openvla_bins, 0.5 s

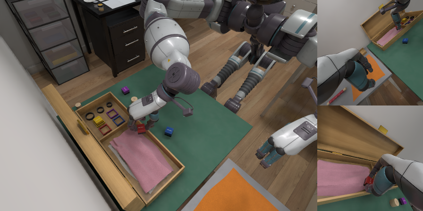R -65 81 682, -13 62 78, -98 6 -21, 12, tips 22 36 153, 24 81 154, 9 55 79. L 340 149 559, -2 62 78, 86 -39 33, 26, tips 21 -35 153, 30 -81 155, 6 -82 155. Base. Camera 675, 2 -62 -78

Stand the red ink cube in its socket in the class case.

49 113 137 130 84 73 0 128 128 128 128 128 128 128 128 128 128 128 128 128 128 128 57 128 128 128 128 128 128 128 128 128 128 128 128
